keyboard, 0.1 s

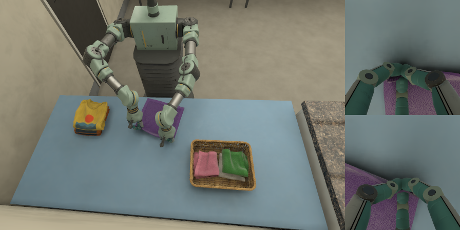R -278 992 487, -2 97 -23, -82 12 56, 0, tips 0 -7 147, 5 1 147, -9 6 148. L -94 1018 416, -1 100 -5, -97 -2 -25, 0, tips 0 4 147, 6 -3 146, -11 -8 145. Base. Camera 1835, -6 87 49, 100 7 0

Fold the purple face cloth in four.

R> d1 r2 w1 e1 z52 L> d1 r5 w1 k1 z42
